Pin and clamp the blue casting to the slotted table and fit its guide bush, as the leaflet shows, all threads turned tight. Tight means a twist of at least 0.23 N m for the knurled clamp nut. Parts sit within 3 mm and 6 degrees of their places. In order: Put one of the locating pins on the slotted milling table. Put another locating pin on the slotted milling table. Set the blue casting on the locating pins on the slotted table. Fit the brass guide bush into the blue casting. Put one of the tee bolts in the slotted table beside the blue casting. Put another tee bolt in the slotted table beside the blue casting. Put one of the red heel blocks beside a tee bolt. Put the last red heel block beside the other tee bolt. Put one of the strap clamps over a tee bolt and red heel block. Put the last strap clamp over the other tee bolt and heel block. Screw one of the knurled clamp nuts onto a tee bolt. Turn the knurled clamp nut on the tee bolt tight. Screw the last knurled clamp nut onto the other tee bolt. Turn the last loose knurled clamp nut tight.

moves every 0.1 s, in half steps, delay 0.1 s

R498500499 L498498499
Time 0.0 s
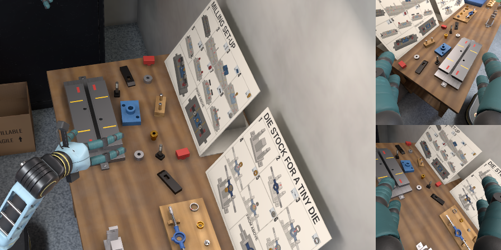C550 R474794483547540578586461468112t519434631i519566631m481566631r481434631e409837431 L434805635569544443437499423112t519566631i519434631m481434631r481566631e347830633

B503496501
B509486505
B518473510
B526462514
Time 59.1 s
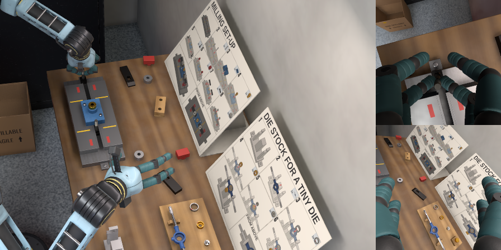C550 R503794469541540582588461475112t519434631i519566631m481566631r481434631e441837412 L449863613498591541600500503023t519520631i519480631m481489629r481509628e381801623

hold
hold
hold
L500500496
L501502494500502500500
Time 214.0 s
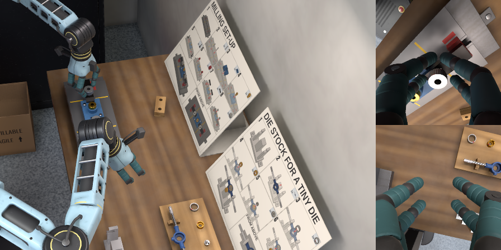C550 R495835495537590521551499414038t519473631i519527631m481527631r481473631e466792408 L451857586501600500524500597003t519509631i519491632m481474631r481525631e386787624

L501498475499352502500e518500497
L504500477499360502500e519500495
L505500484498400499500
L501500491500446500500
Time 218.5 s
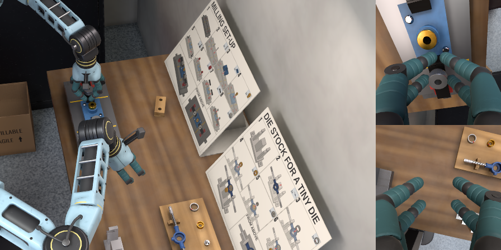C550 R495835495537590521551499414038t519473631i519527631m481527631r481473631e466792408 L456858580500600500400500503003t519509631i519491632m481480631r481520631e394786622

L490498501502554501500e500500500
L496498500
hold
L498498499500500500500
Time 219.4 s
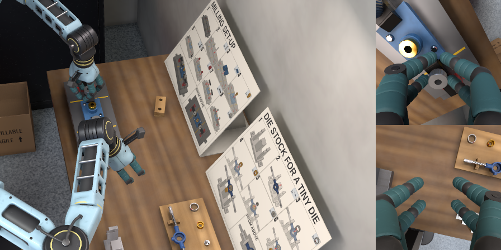C550 R495835495537590521551499414038t519473631i519527631m481527631r481473631e466792408 L454858581500600500407500536003t519509631i519491632m481478631r481522631e392786623

Lr500507500
Lm500501500r500499500
Lm500504500r500496501
hold
Lr500497500
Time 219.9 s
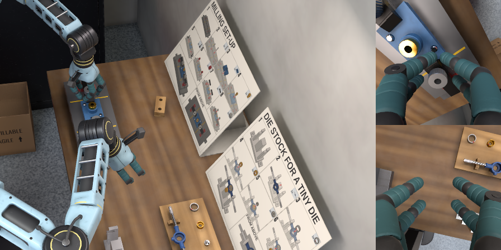C550 R495835495537590521551499414038t519473631i519527631m481527631r481473631e466792408 L454858581500600500407500536003t519509631i519491632m481471631r481528631e392786623

hold
Lm500501500
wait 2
L506498497500452500500
L514500496500402500500
L520500498500364500500
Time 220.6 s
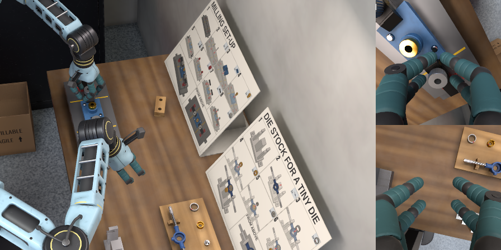C550 R495835495537590521551499414038t519473631i519527631m481527631r481473631e466792408 L454858580500600500405500531003t519509631i519491632m481474631r481525631e392786622

L520500502500354500500e517500494
L519498507498352499500e512498495
L516498512501352498500e508500498
L514498515501350498500e503500499
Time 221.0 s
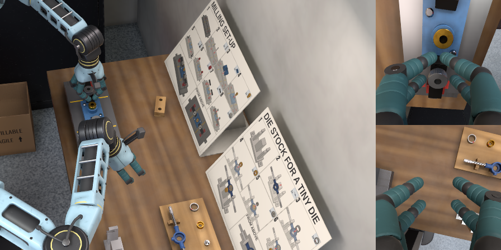C550 R495835495537590521551499414038t519473631i519527631m481527631r481473631e466792408 L458858581500600500412500452003t519509631i519491632m481474631r481525631e395786622

L509498519501350498500e503502499
L506498522500352500500e497502501
L500500521500352500500e491504504
L494500522500352500500e489502503
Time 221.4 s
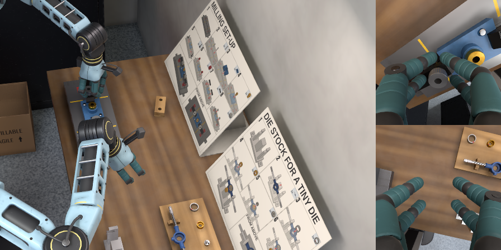C550 R495835495537590521551499414038t519473631i519527631m481527631r481473631e466792408 L460857584500600500482500402003t519509631i519491632m481474631r481525631e395786621

L491498520501350498500e483500506
L485498517501350498500e484500504
L482498515500352500500e480504507
L480500511500352500500e481502505
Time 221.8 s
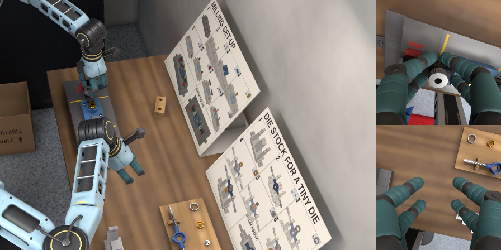C550 R495835495537590521551499414038t519473631i519527631m481527631r481473631e466792408 L459857588500600500564500423003t519509631i519491632m481474631r481525631e393786622

L477500507499352502500e481502505
L476500502500350500500e482500503
L474498496500350500500
L476498490500352500500
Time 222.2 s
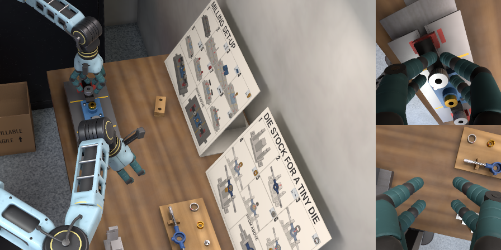C550 R495835495537590521551499414038t519473631i519527631m481527631r481473631e466792408 L456858589500600500600500500003t519509631i519491632m481474631r481525631e389787623

L478498487499352502500
L482500483499352502500
L486500480499350502500e502502501
L491500476499350502500e510498499
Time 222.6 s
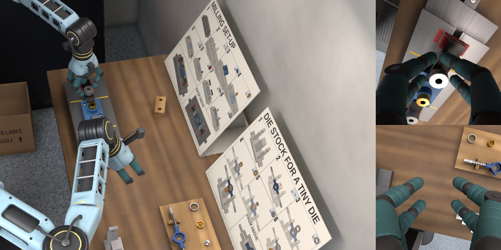C550 R495835495537590521551499414038t519473631i519527631m481527631r481473631e466792408 L452857588500600500564500577003t519509631i519491632m481474631r481525631e386788624

L495498476500350500500e513496498
L500498477500352500500e515498497
L503498479500360500500
L503500483500400500500
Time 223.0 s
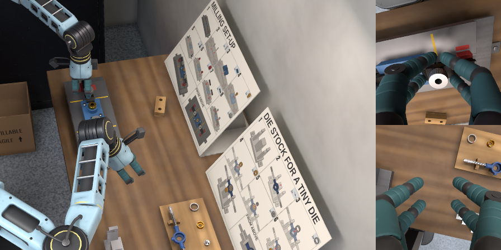C550 R495835495537590521551499414038t519473631i519527631m481527631r481473631e466792408 L451858584500600500481500598003t519509631i519491632m481474631r481525631e388787624

L501500491498446499500
hold
L498498499
L498498499500500500500
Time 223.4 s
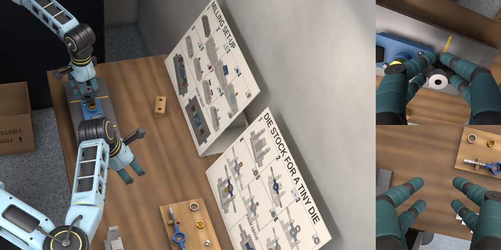C550 R495835495537590521551499414038t519473631i519527631m481527631r481473631e466792408 L452858582500600500440500580003t519509631i519491632m481474631r481525631e389788623

hold
Lm500509501r500492502
Lm500517495r500483495
Lm500517495r500483495
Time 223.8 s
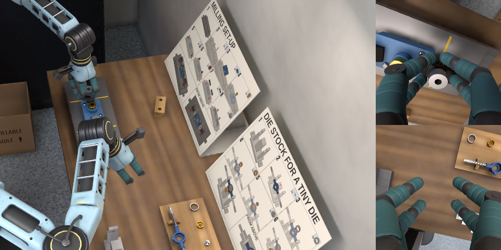C550 R495835495537590521551499414038t519473631i519527631m481527631r481473631e466792408 L452858582500600500440500580003t519509631i519491632m481478632r481522632e389788623

Lm500517494r500483494
Lm500517494r500483494
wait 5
L494498506500548500500
L492498514500598500500
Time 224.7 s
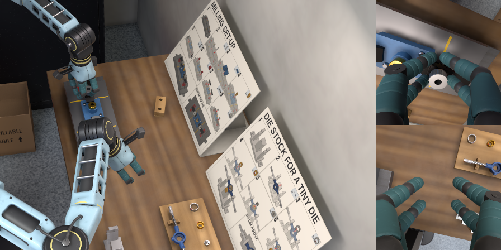C550 R495835495537590521551499414038t519473631i519527631m481527631r481473631e466792408 L452858582500600500441500581003t519509631i519491632m481480631r481520631e389788623

L493498519500634500500
L497498521500646500500e491494504
L501498522501648498500e495494501
L507498520501650498500e500494500
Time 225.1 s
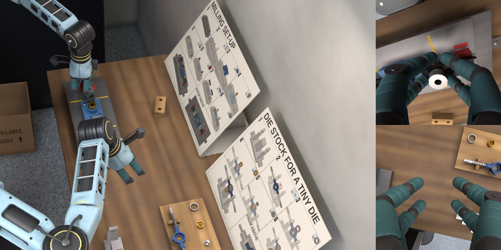C550 R495835495537590521551499414038t519473631i519527631m481527631r481473631e466792408 L451858585500600499512501599003t519509631i519491632m481480631r481520631e387788624

L510498518501650498500e505498499
L514498515500650500500e511500497
L517498510501650498500e515500497
L519498507501648498500e517498494
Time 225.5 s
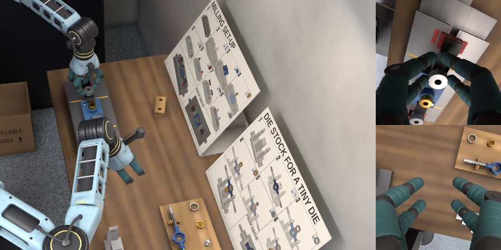C550 R495835495537590521551499414038t519473631i519527631m481527631r481473631e466792408 L453858589499600499585501553003t519509631i519491632m481480631r481520631e387787624

L521498500501648498500e522496494
L521498496501650498500e525496494
L519498491501650498500e525496494
L517498487501650498500
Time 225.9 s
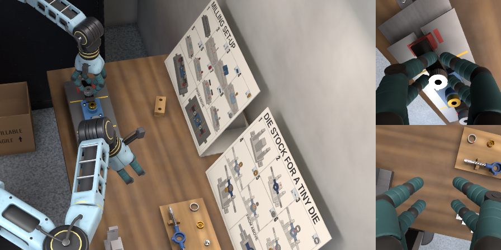C550 R495835495537590521551499414038t519473631i519527631m481527631r481473631e466792408 L457858589500600500595500469003t519509631i519491632m481480631r481520631e390787623

L515498483500648500500
L512498479500648500500
L507498476500650500500
Re501500503 L501498475498650499500e515496495
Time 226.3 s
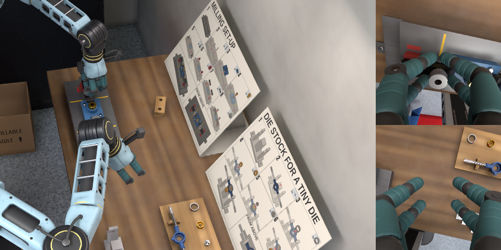C550 R495835495537590521551499414038t519473631i519527631m481527631r481473631e466792408 L460858586499600500537501407003t519509631i519491632m481480631r481520631e394787622

L495498476498650499500e509496496
L491498476498648499500e506492497
L487498479500648500500
L482498480500648500500
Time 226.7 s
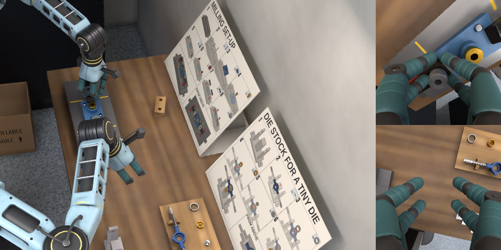C550 R495835495537590521551499414038t519473631i519527631m481527631r481473631e466792408 L460858582500600500452500413003t519509631i519491632m481480631r481520631e396786621

L479498485500650500500
L476498490500650500500
L474498496500648500500
L475498499500640500500e484496504
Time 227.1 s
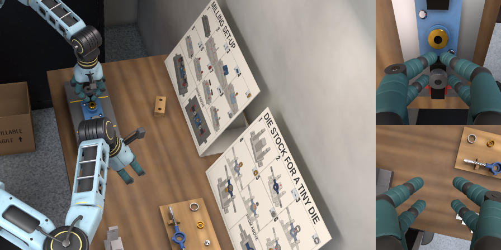C550 R495835495537590521551499414038t519473631i519527631m481527631r481473631e466792408 L457858580501600500402501482003t519509631i519491632m481480631r481520631e394786622

L483498502500600500500
L490498501502554501500
hold
hold
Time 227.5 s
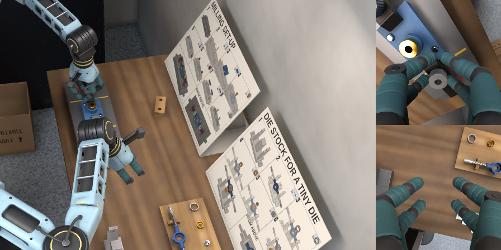C550 R495835495537590521551499414038t519473631i519527631m481527631r481473631e466792408 L454858580501600500407501536003t519509631i519491632m481480631r481520631e392786623

hold
hold
Lm500493500r500507500
Lm500489500r500511500
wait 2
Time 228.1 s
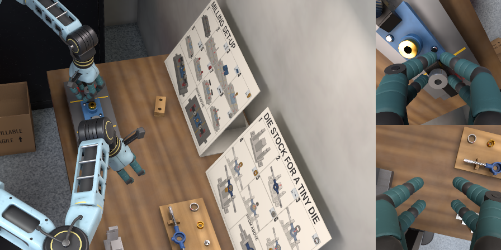C550 R495835495537590521551499414038t519473631i519527631m481527631r481473631e466792408 L454858580500600500407500536003t519509631i519491632m481476631r481523631e392786623

Lm500501500r500499500
Lm500504500r500496500
hold
Lm500503500
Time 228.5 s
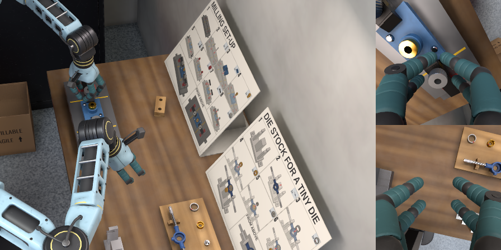C550 R495835495537590521551499414038t519473631i519527631m481527631r481473631e466792408 L454858580500600500407500536003t519509631i519491632m481472631r481527631e392786622

hold
hold
L506500497497452501500
L514500496497402501500
L520500498497366501500
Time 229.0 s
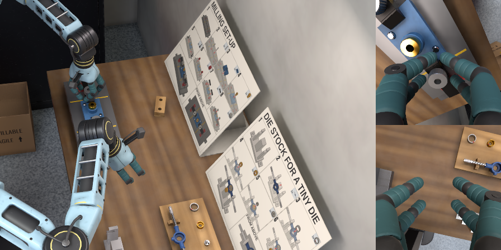C550 R495835495537590521551499414038t519473631i519527631m481527631r481473631e466792408 L455858580500600500403500523003t519509631i519491632m481474631r481526631e392786622

L521498503500354500500e517498494
L519498507500352500500e515494495
L517498510501350498500
L514498515501350498500
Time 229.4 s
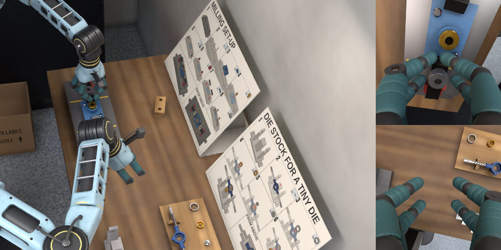C550 R495835495537590521551499414038t519473631i519527631m481527631r481473631e466792408 L459858581500600499425499434003t519509631i519491632m481474631r481526631e396786621

L509498519501352498500
L506500522500352500500
L498500522500352500500
L494500522500350500500e489500503
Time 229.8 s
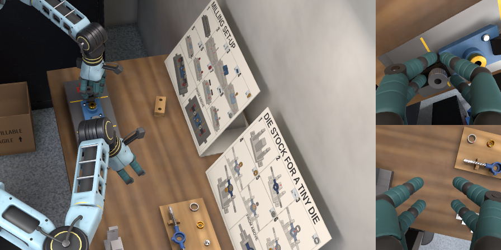C550 R495835495537590521551499414038t519473631i519527631m481527631r481473631e466792408 L460858584500600500492500400003t519509631i519491632m481474631r481526631e395787622

L491498520500350500500e489496503
L487498518500352500500
L482498515502352501500
L478500510502352501500
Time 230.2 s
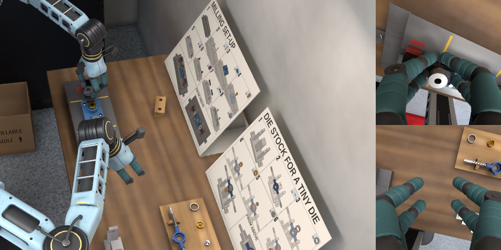C550 R495835495537590521551499414038t519473631i519527631m481527631r481473631e466792408 L459858588500600500572500431003t519509631i519491632m481474631r481526631e393786622

L475500506502350501500
L476498502500350500500e483502506
L476498497500352500500e484500504
L477498491500352500500e489498503
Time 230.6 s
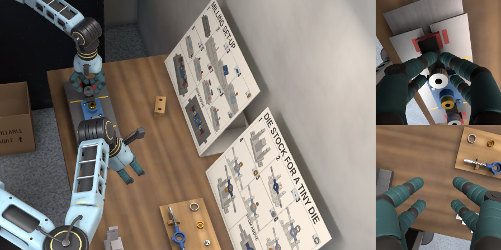C550 R495835495537590521551499414038t519473631i519527631m481527631r481473631e466792408 L455858589500600500599500512003t519509631i519491632m481474631r481526631e389787623

L478500487500352500500e493500500
L482500483499350502500e497500501
L486500480499350502500e503502499
L490498478499350502500e507502500
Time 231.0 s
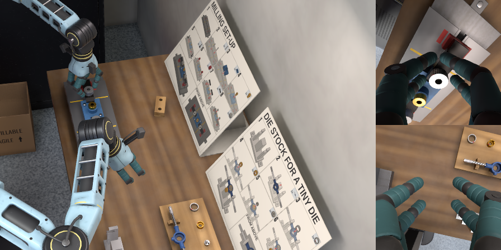C550 R495835495537590521551499414038t519473631i519527631m481527631r481473631e466792408 L452858587500600500554500584003t519509631i519491632m481474631r481526631e387787624

L494498475500352500500e511502497
L500498477500352500500e516500496
L504498477500360500500
L503500483500400500500
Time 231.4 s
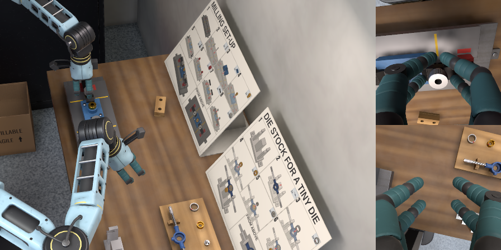C550 R495835495537590521551499414038t519473631i519527631m481527631r481473631e466792408 L451858583500600500471500596003t519509631i519491632m481474631r481526631e388787624

L501500491500446500500
hold
hold
hold
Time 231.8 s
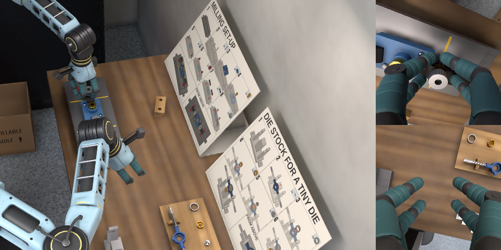C550 R495835495537590521551499414038t519473631i519527631m481527631r481473631e466792408 L452858582500600500440500580003t519509631i519491632m481474631r481526631e390788623

hold
Lm500509501r500491501
Lm500517495r500483495
Lm500517495r500483495
Lm500517494r500483494
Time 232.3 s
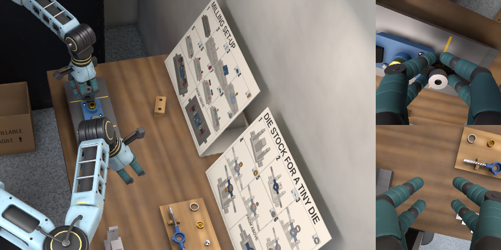C550 R495835495537590521551499414038t519473631i519527631m481527631r481473631e466792408 L452858582500600500441500580003t519509631i519491632m481479631r481520631e389788623

Lm500517494r500483494
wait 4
L494498506500548500500
L493498512500598500500
L493498519500634500500
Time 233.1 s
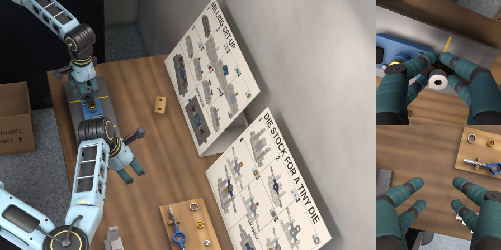C550 R495835495537590521551499414038t519473631i519527631m481527631r481473631e466792408 L452858582499600500445500584003t519509631i519491632m481480631r481520631e389788623

L497498521500646500500
L501498522500648500500e495496501
L507498520500650500500e502494501
L510498518501650498500e504494500
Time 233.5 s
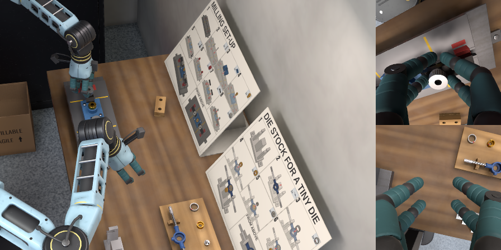C550 R495835495537590521551499414038t519473631i519527631m481527631r481473631e466792408 L451858586499600500523500597003t519509631i519491632m481480631r481520631e387788624

L514498515501650498500e508496498
L517498510501648498500e513498498
L519498507500648500500e516498496
L521498500500650500500e521498496
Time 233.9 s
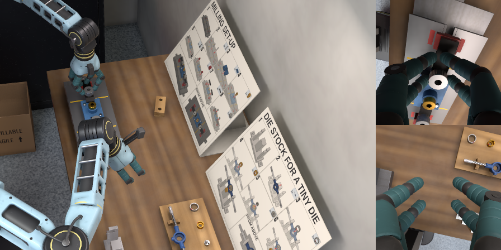C550 R495835495537590521551499414038t519473631i519527631m481527631r481473631e466792408 L454858589500600500590500544003t519509631i519491632m481480631r481520631e388787624

L521498496500650500500e523496493
L519498491499650497500e522496494
L517498487499650497500
L515498483499648497500
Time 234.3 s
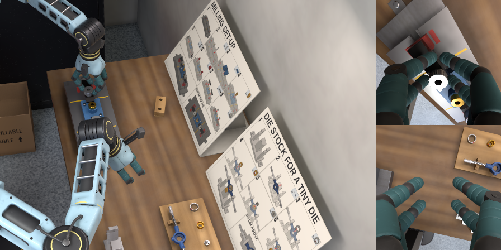C550 R495835495537590521551499414038t519473631i519527631m481527631r481473631e466792408 L458858589500600500586500449003t519509631i519491632m481480631r481520631e392787623

L512498479501648498500
L507498476500648500500
Re501500503 L501498475500650500500e517496494
L496498475500650500500e512496495
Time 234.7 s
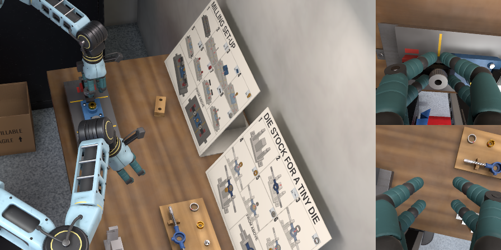C550 R495835495537590521551499414038t519473631i519527631m481527631r481473631e466792408 L460858586500600500526500404003t519509631i519491632m481480631r481520631e395787622

L491498476498650499500e506494497
L487498479498648499500e503500499
L482498483500648500500e497498501
L478498487500648500500e495498501
